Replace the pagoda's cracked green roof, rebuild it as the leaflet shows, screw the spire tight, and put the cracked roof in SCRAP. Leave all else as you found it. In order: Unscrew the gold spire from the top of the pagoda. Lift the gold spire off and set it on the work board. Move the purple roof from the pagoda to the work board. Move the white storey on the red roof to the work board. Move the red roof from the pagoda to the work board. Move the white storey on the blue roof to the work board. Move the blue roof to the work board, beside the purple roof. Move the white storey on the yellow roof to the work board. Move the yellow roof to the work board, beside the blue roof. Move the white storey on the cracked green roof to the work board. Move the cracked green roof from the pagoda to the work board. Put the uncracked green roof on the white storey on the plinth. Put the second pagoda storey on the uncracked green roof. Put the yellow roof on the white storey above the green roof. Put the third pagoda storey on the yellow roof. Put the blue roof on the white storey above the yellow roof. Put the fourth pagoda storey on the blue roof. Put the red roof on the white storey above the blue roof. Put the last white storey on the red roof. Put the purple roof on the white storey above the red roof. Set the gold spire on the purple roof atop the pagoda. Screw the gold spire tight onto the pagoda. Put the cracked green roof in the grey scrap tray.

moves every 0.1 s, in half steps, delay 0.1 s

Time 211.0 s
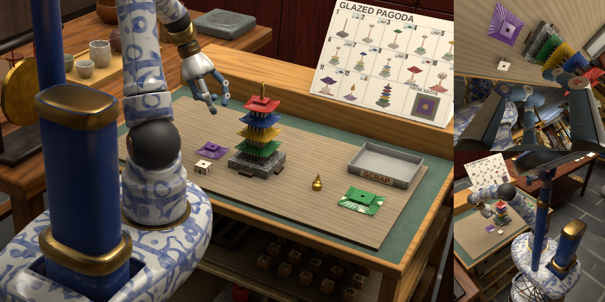C530 R498702654541588476578452459039t500515616i529517647m471517647e454604603

R468584460503500503500
R470578461503500503500
R476562469
R484542479502500501500
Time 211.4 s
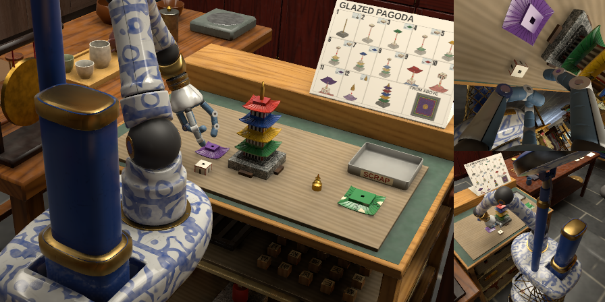C530 R491721646541589477578454458039t500516616i529517647m471517647e449607605

R491522489
R497506497502500501500
hold
hold
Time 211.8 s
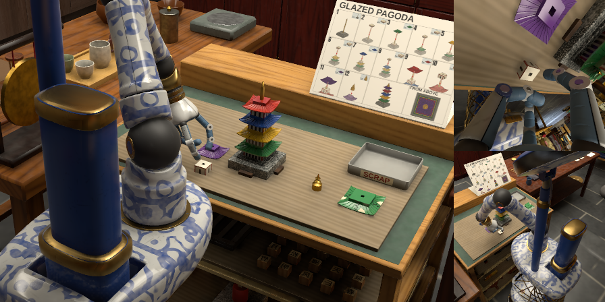C530 R489727643540589478578454457039t500516616i529517647m471517647e448609607

R500510500
R500524500
R500536500
R500542500
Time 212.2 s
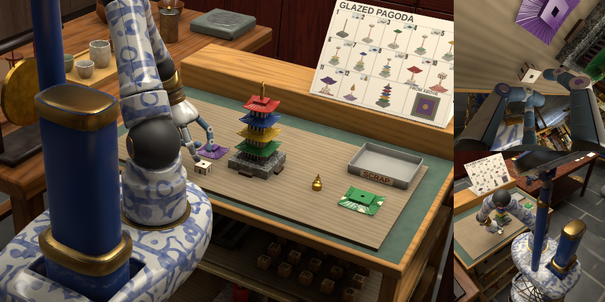C530 R489730643540589478578454457039t500516616i529517647m471517647e447610608

R501538498
R501528498
R500514500
hold
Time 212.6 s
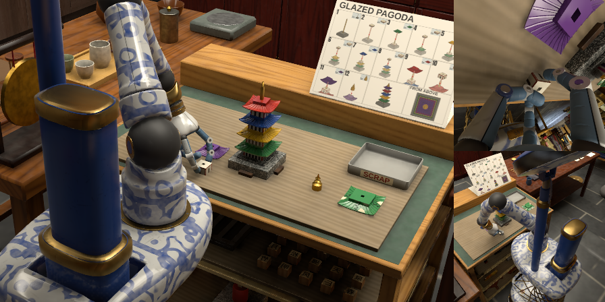C530 R489738643540589478578454457039t500516616i529517647m471517647e446616614

hold
hold
Ri494496502m507496501
hold
Ri493496501m508496501
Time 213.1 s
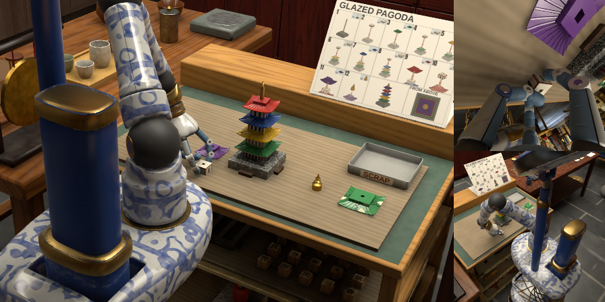C530 R489738643540589478578455457036t500516616i527516648m473515648e446616614

Ri490494499m510495499
Ri490494498m510495499
Ri489494498m511494498
Ri488495497m512495497
